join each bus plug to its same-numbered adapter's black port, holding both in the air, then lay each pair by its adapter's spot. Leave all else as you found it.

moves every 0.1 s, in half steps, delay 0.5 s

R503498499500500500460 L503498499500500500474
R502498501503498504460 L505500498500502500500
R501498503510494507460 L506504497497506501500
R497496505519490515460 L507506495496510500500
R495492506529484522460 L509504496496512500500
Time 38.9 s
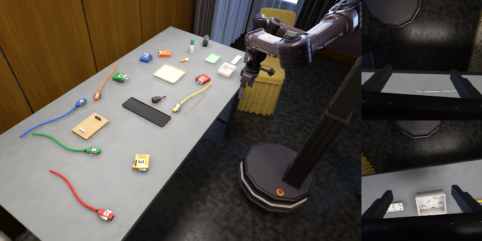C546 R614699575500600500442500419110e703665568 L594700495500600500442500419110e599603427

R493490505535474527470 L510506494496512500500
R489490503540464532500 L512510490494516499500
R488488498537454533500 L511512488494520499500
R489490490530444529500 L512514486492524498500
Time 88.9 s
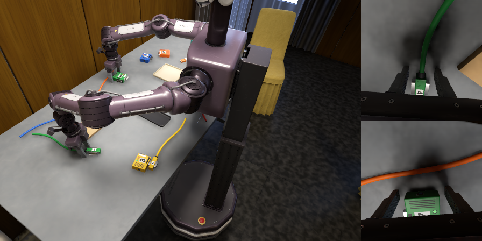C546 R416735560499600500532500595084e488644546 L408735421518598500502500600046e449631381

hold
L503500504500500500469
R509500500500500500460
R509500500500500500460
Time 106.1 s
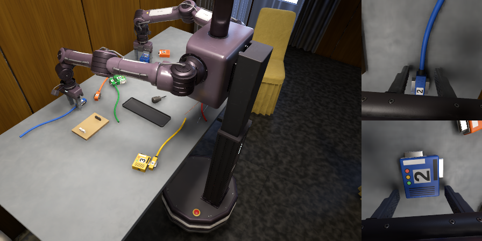C546 R454733607500600500596500473084e521639583 L377733492501600501413500550046e439638452

R504498497500500500460 L506498497500500500460
R505498498500500500460 L505498498500500500460
R505498498500500500460 L506498497500500500460
R505498498502500501460
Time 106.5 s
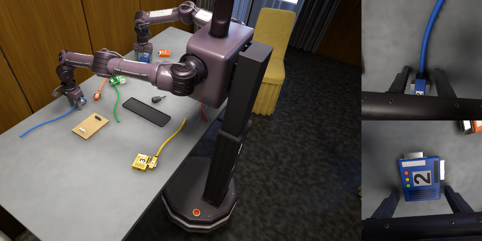C546 R454734607500600500596500473084e521641582 L377735492500600501413500550046e439640453

R504498497502500501490 L506498497
R504498497500500500490
R504498497500500500490
hold
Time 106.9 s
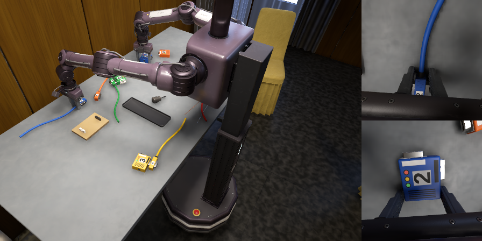C546 R454734607500600500596500473060e521641582 L377735492501600501413500550020e439640453

R505498498
hold
hold
hold
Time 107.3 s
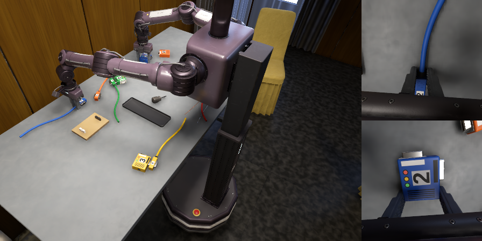C546 R454734607500600500596500473059e521641582 L378735492501600501413500550018e439640453

hold
hold
R505498498
R507498499 L508498497
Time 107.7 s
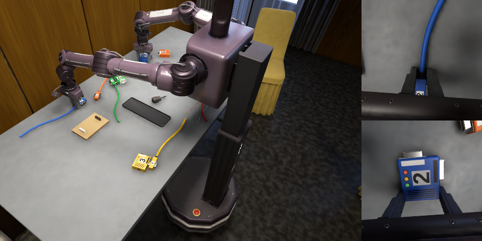C546 R454734607500600500596500473059e521641582 L378735492501600501413500550018e439640453

hold
hold
hold
R504492497 L505488498499500502500
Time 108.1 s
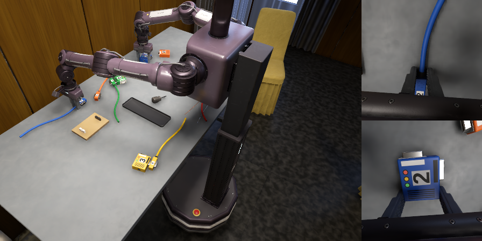C546 R454734607500600500596500473059e521641582 L378735492501600501413500550018e439640453

R504484497 L505478498496500503500
R506472497 L505462496494500503500
R508466493501500503500 L507450495494500503500
R509460487501496507500 L506436497493500505500
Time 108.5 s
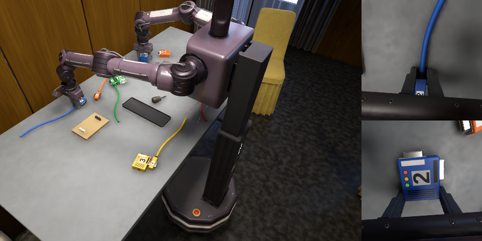C546 R454734607500600500596500473059e522641583 L378735492501600501413500550018e439640453

R511460479502492510500 L511432497492502507500
R512458468503490515500 L521442502496510512500
R514462456503486520500 L531458509502520517500
R518466444505482525500 L543474518511530522500
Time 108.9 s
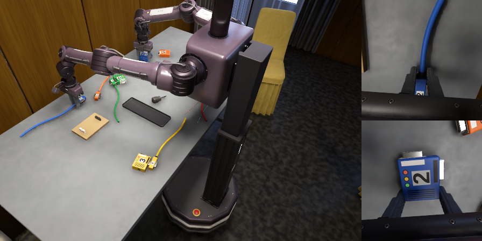C546 R454730607500600501596500473059e522639583 L378729492499600498414500550018e439637452

R518472435507478531500 L554486526519538524500e495490405
R521476425505476534500 L564496533527546526500
R522476419503472538500 L572502540534552527500
R523476417501470541500e586508518 L579506543536556526500
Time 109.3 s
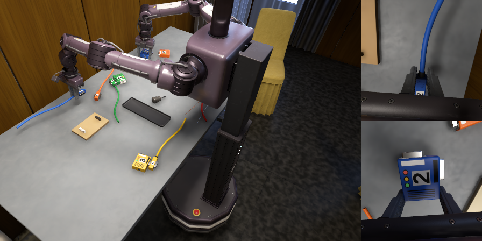C546 R456722601490599502597510480059e533633591 L380717493491599495417495555018e439628448

R525476414499470540500e588512512 L582506547538556522500
R523474413497470541500 L584506546541556517500
R523474413494470542500 L587506545543556513500
R526476412492470541500 L587506545545556510500e517538450
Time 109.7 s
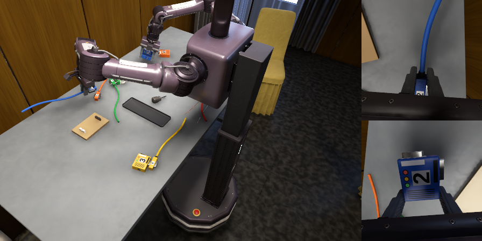C546 R460716587466594503594534497059e552632599 L392715499474595516440471575018e438624426

R527474410489468542500 L587504545546556506500e510534472
R527474410487466543500 L591504545546556502500
R527474410485466542500 L592506544547556497500
R527472408482466543500 L592506544547556493500
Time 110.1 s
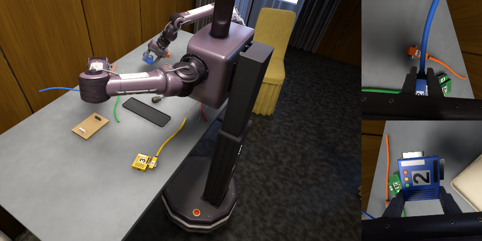C546 R465711568440579491578561516059e572635602 L410716510474581554480441579018e442630406

R527472408479466541500 L593506542544556489500e484562548
R526474415478468538500 L597506539544556485500e483566563
R526478419477468535500 L600506538541556481500
R523482431479472532500 L592500532535550480500
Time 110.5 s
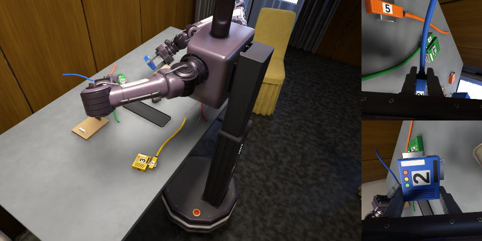C546 R471705548423556469550583526059e588641601 L429717520501556583511418556018e444638398

R518488439482476527500 L581492522530542482500
R513492453485482519500 L564484511521530486500
R510496467490486515500 L546482502514518491500
R506500480494490508500 L527482496506510497500
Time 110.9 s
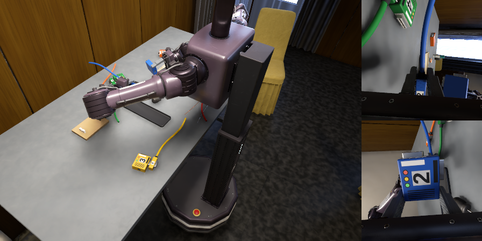C546 R476699529422525443517597520059e591646599 L449718529541525588518403519018e441649407

R501506494496496503500 L515484492
L505490494500500500500
L502496496
R501500498
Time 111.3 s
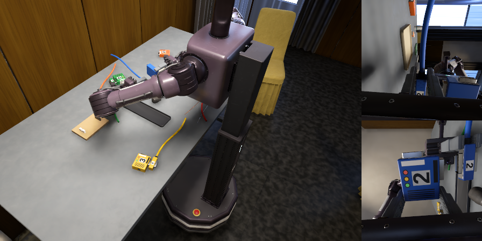C546 R479697517430503429497600508059e584652600 L465716534566502575508400496018e441661421

hold
hold
R501498498
L500498500
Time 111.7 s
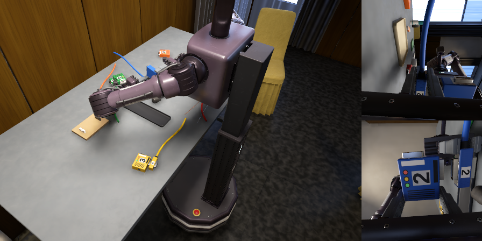C546 R479698516432500427494600506059e582654600 L468714533568500573507400494018e441661421

R498498499 L497498501
L498500499
hold
hold
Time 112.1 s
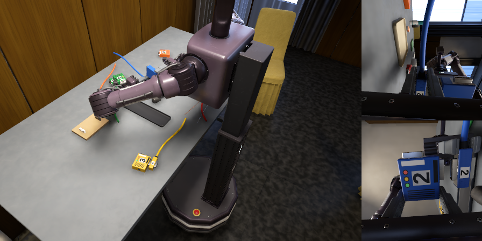C546 R479698516432500427494600506059e581654600 L468714533568500573507400494018e441661420

hold
L503490499501502498500
R501498498 L502484501
L502484501
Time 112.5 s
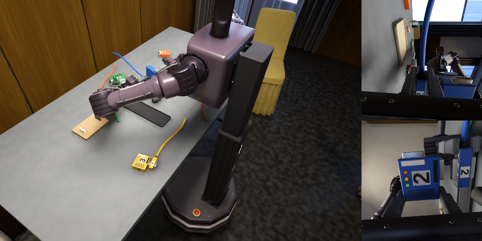C546 R479698516432500427494600506059e581654600 L467714533568500573507400494018e441661421

L501486498
R501500498 L502490496
R503502499 L504490497501502498500
R503504499501500498500 L504490500
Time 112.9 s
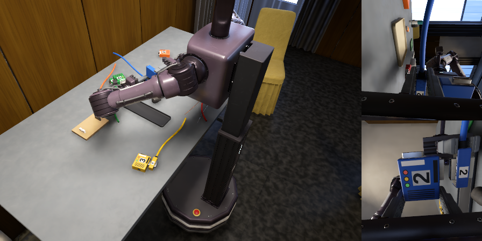C546 R479698516432500427494600506059e581654600 L467713533569500573506400494018e441661421

R502508501e492496503 L504490500
R499510502502502496500 L506488497501502498500
R497512505503504495500 L509488496502504496500
R495514509 L512486495501504494500
